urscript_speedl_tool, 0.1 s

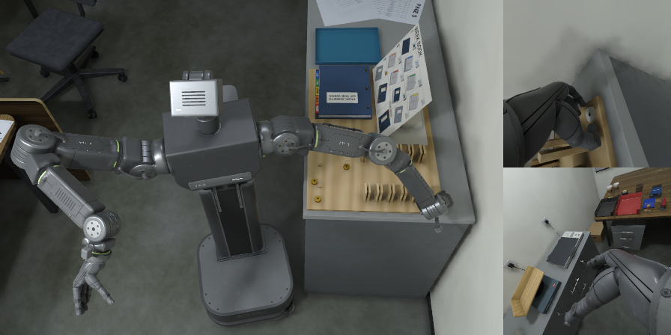R -481 1148 397, 33 53 -78, -91 41 -10, 81, tips 13 -10 103, 18 89 104, 3 90 105, -11 90 102, -24 88 86. L 548 1609 896, -16 90 40, -93 0 -37, 21, tips 13 -16 91, 14 -63 92, 5 -37 62, -8 -34 56, -18 -33 50. Base. Camera 1624, -7 82 57, 100 8 0

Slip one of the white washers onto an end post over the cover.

speedl(in_tool([0.000, 0.000, 0.000, 0.00, 0.00, 0.00]), a=5) # right
rq_move(0) # right
set_thumb([0.000, 0.000, 0.000]) # right
set_index([0.000, 0.000, 0.000]) # right
set_middle([0.000, 0.000, 0.000]) # right
set_ring([0.000, 0.000, 0.000]) # right
set_little([0.000, 0.000, 0.000]) # right
speedl(in_tool([0.010, 0.000, 0.018, 0.00, 0.00, 0.00]), a=5) # left
rq_move(187) # left
set_thumb([0.000, 0.000, 0.000]) # left
set_index([0.000, 0.000, 0.000]) # left
set_middle([0.000, 0.000, 0.000]) # left
set_ring([0.000, 0.000, 0.000]) # left
set_little([0.000, 0.000, 0.000]) # left
set_base([0.000, 0.000, 0.00])
